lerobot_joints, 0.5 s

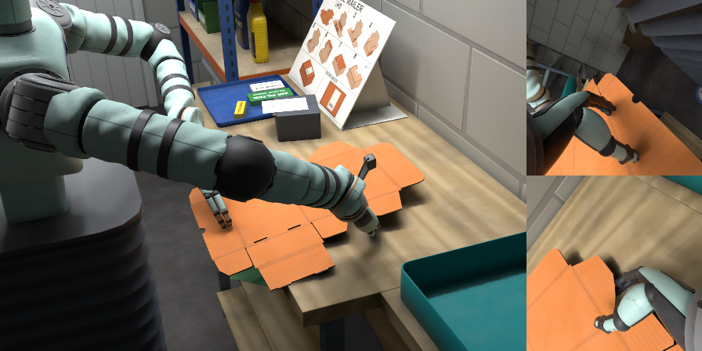R joints 69 50 -94 76 113 -19 111, 581 -143 902, 20 92 -33, 44 -39 -81, 49, tips 12 8 104, 18 70 105, 4 69 105. L joints 60 44 -91 118 43 -42 23, 328 13 865, 26 -2 -96, 0 100 -2, 71, tips 12 3 104, 18 -80 106, 4 -80 105. Torso joints 328. Base. Camera 106 -1246 1659, 22 85 -49, 96 -29 -7
{"right_j1.pos": 68.9, "right_j2.pos": 50.2, "right_j3.pos": -94.4, "right_j4.pos": 75.6, "right_j5.pos": 113.2, "right_j6.pos": -19.4, "right_j7.pos": 111.4, "right_grip.pos": 61, "right_thumb_x.pos": 12.2, "right_thumb_y.pos": 8.0, "right_thumb_z.pos": 104.2, "right_index_x.pos": 17.7, "right_index_y.pos": 70.2, "right_index_z.pos": 105.0, "right_middle_x.pos": 3.8, "right_middle_y.pos": 69.4, "right_middle_z.pos": 104.8, "left_j1.pos": 59.8, "left_j2.pos": 43.7, "left_j3.pos": -91.5, "left_j4.pos": 117.7, "left_j5.pos": 42.7, "left_j6.pos": -42.0, "left_j7.pos": 23.2, "left_grip.pos": 88, "left_thumb_x.pos": 12.4, "left_thumb_y.pos": 2.9, "left_thumb_z.pos": 104.2, "left_index_x.pos": 17.5, "left_index_y.pos": -80.4, "left_index_z.pos": 105.7, "left_middle_x.pos": 3.8, "left_middle_y.pos": -80.5, "left_middle_z.pos": 105.0, "t1.pos": 327.5, "forward.pos": 0.0, "left.pos": 0.0, "turn_left.pos": 0.0}

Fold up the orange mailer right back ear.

{"right_j1.pos": 73.1, "right_j2.pos": 46.9, "right_j3.pos": -100.0, "right_j4.pos": 75.9, "right_j5.pos": 108.4, "right_j6.pos": -15.8, "right_j7.pos": 119.4, "right_grip.pos": 63, "right_thumb_x.pos": 12.3, "right_thumb_y.pos": 7.7, "right_thumb_z.pos": 104.2, "right_index_x.pos": 17.7, "right_index_y.pos": 70.4, "right_index_z.pos": 105.0, "right_middle_x.pos": 3.3, "right_middle_y.pos": 71.6, "right_middle_z.pos": 105.8, "left_j1.pos": 56.1, "left_j2.pos": 44.6, "left_j3.pos": -85.7, "left_j4.pos": 118.8, "left_j5.pos": 28.7, "left_j6.pos": -46.6, "left_j7.pos": 24.0, "left_grip.pos": 87, "left_thumb_x.pos": 12.9, "left_thumb_y.pos": 2.2, "left_thumb_z.pos": 104.4, "left_index_x.pos": 17.5, "left_index_y.pos": -80.6, "left_index_z.pos": 105.6, "left_middle_x.pos": 3.8, "left_middle_y.pos": -80.0, "left_middle_z.pos": 105.0, "t1.pos": 326.6, "forward.pos": 0.0, "left.pos": 0.0, "turn_left.pos": 0.0}
